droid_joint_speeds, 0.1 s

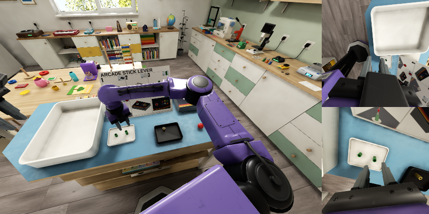R joints 100 17 84 88 -47 -106 -90, 491 4 98, -1 -1 -100, 23 -97 1, 36. L joints 152 46 50 93 87 123 -126, 470 270 321, 0 0 -100, 88 -48 0, 25. Torso joints 659. Head -26 47. Camera 122 -34 575, 61 -30 -73, -44 -90 0

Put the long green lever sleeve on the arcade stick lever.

[-0.07, -0.03, -0.05, -0.02, -0.11, 0.09, -0.03, 0.62, 0.00, 0.01, -0.01, 0.00, 0.00, 0.00, -0.01, 0.74, 0.000, 0.00, 0.00]
